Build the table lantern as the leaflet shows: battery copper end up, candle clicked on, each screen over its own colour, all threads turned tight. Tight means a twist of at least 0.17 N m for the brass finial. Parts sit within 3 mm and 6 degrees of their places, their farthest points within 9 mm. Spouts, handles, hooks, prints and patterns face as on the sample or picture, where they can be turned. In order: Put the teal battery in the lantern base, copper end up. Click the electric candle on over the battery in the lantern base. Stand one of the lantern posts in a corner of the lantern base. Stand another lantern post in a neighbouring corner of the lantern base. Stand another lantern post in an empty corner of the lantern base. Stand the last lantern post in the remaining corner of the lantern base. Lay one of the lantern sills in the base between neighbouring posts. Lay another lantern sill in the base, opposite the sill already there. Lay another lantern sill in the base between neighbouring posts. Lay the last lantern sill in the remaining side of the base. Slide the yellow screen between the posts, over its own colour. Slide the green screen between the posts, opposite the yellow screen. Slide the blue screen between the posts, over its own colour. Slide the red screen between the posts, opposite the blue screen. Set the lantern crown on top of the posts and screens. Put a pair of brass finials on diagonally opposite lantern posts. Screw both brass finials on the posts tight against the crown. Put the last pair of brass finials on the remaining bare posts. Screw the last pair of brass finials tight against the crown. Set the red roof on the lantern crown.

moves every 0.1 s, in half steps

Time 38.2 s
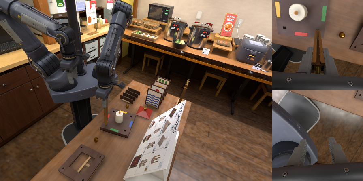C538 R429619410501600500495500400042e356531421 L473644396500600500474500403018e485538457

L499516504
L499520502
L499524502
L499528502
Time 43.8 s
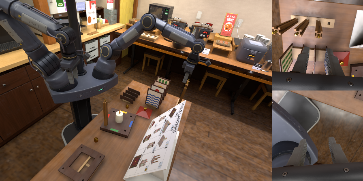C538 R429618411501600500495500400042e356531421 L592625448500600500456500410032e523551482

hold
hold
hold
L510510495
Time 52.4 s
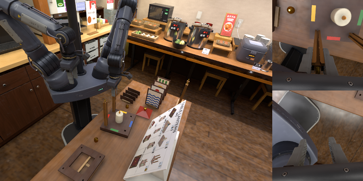C538 R429619411501600500495500400042e357531420 L481649426500600500474500403018e490531477

L500500500
hold
R499498502
hold
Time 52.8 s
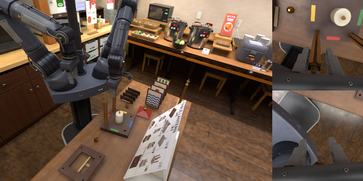C538 R429618411501600500495500400042e356531421 L481649425499600500474500403032e490532476

L499498502
L499494502
L499480502
L499462502
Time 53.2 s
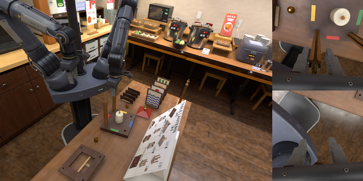C538 R429618411501600500495500400042e356531421 L482646425499600500474499403032e490531478

L499446504
L499436504
L499434502
L501440502
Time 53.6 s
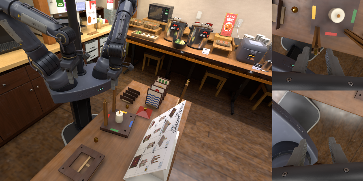C538 R429618411501600500495500400042e357531420 L482633426499600499474499403032e489529488

L513456506
L530472511
L557482519500502500500
L580486525501504498500
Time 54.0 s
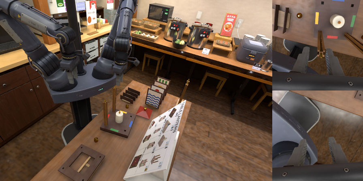C538 R429618411501600500495500400042e357531420 L490627428499600499473499404032e490529495

L595488530501506498500
L601490531500506500500
L601494533500504500500
L603496534501504498500
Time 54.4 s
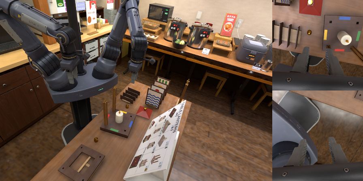C538 R429618411501600500495500400042e356531421 L512626435499600500469499405032e492530500

L601496531501506498500
L603496532
L603496532501504498500
L603498532501506498500
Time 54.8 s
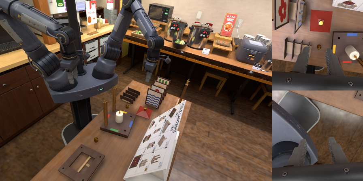C538 R429618411501600500495500400042e356531421 L535625441499600500466500406032e495531499

L603498534500506500500
L601498533500506500500
L601498531
L603498532501504498500
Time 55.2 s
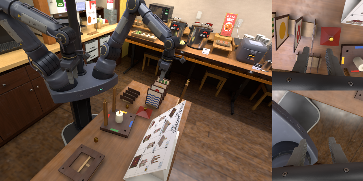C538 R429618411501600500495500400042e356531421 L557625448499600500463499407032e501534494

L601498531501506498500
L599498531501506498500
L601500533499504498500
L601500533499504498500
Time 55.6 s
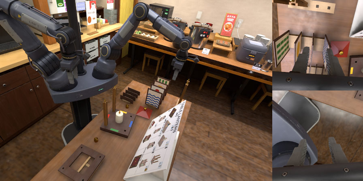C538 R429618411501600500495500400042e356531421 L579625454499600500459499409032e512540488

L595500532501504498500
L588498528501504498500
L565498519500504500500
L546498515
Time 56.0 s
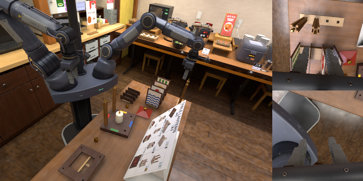C538 R429618411501600500495500400042e356531421 L596625459499600500456500410032e523550484

L521498508
L506498502
hold
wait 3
L496496501
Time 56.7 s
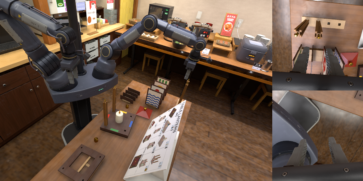C538 R429618411501600500495500400042e356531421 L598625460499600500456500410032e525552484

hold
hold
L496498501
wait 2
L510510495
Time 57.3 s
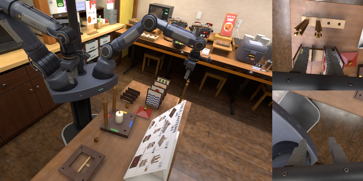C538 R429618411501600500495500400042e356531421 L598625460499600500456500410032e525551484

L522522488
L522534490
L512542493
L503550497499500498500
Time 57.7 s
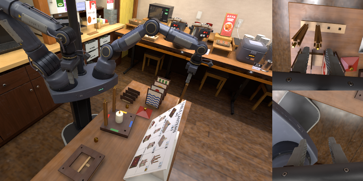C538 R430618411501600500495500400042e356531421 L602632457499600500456500410032e529557481

L498554499
L498556501
L498554501
L498548499500502500500
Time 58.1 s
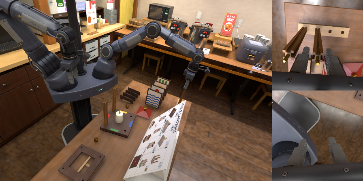C538 R429618411501600500495500400042e356531421 L602644457500600500456500410032e532560481

L498538499500502500469
L498522501
hold
hold
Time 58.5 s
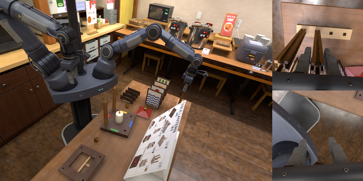C538 R429618411501600500495500400042e356531421 L602649457500600500455500410018e533562480

hold
hold
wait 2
L498494499
L498480499
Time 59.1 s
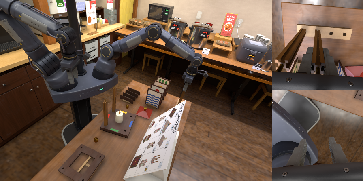C538 R429618411501600500495500400042e356531421 L602649457500600500455500410018e533562480

L496464501
L496450501500498500500
L491442495
L474444482500498500500
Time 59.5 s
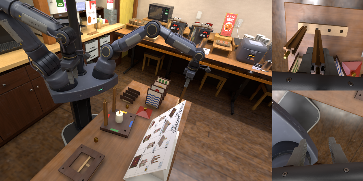C538 R429618411501600500495500400042e356531421 L601638456500600500456500410018e530559481

L452452465
L431466451500496500500
L419476441500494500500
L413486435500494500500
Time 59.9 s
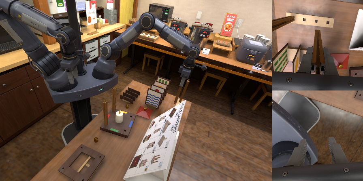C538 R429618411501600500495500400042e356531421 L587632446500600500459500409018e522549480

L410492436500496500500
L412496437500496500500
L411498435500496500500
L411500435499496502500
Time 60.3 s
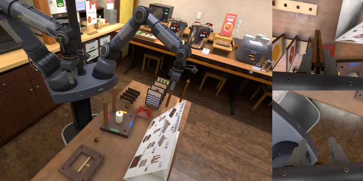C538 R429618411501600500495500400042e356531421 L568632432501600500462500407018e513543478

L413502435499496502500
L414504438500494500500
L413504435500494500500
L414504438500496500500
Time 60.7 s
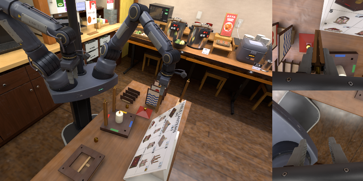C538 R429618411501600500495500400042e356531421 L550633418500600500466500406018e506540473

L414504438500496500500
L410506436499496502500
L411506435499496502500
L413506435500494500500
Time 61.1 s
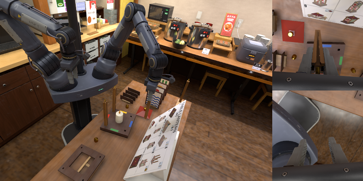C538 R429618411501600500495500400042e356531421 L531634404500600500469500405018e501539467

L412508437
L414506438498496499500
L416506438498496501500
L417506441499496502500
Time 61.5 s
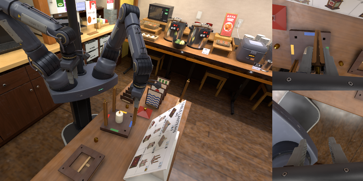C538 R429618411501600500495500400042e356531421 L513636391500600500472500404018e494540458

L424506445500496500500
L443504459500496500500
L460502472
L482500489
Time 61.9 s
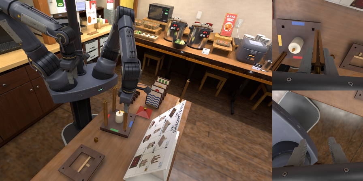C538 R429618410501600500495500400042e356531421 L502637383500600500474500403018e488542451

L494500498
hold
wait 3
L501500504
hold
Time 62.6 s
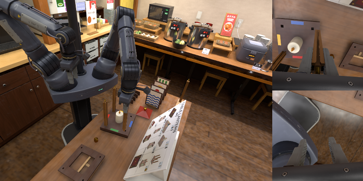C538 R429618411501600500495500400042e356531421 L502638383500600500474500403018e488542450

L501498504
hold
hold
L501504511
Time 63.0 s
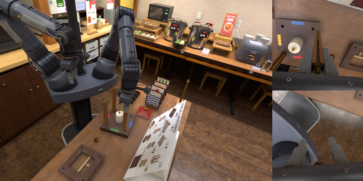C538 R429618411501600500495500400042e356531421 L502638383500600500474500403018e488542451

L505510520
L505514524
L505516524
L502516515
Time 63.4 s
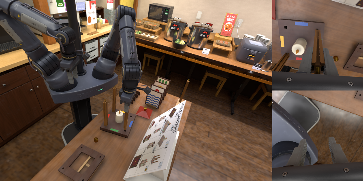C538 R429618411501600500495500400042e356531421 L503641387500600500474500403018e489541452

L500514506
L499508502
hold
hold
L499500504498500499500
